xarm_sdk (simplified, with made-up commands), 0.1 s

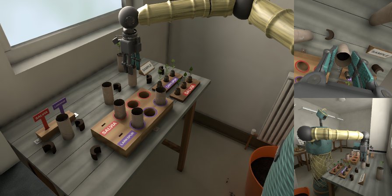R 845 -181 958, 0 0 -100, 5 -100 0, 42. Camera 258 434 1451, 49 -61 -62, -78 -62 0
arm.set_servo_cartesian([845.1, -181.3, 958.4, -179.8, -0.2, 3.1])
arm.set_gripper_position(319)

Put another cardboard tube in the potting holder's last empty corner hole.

arm.set_servo_cartesian([836.8, -176.6, 998.0, -179.9, -0.2, 3.1])
arm.set_gripper_position(306)
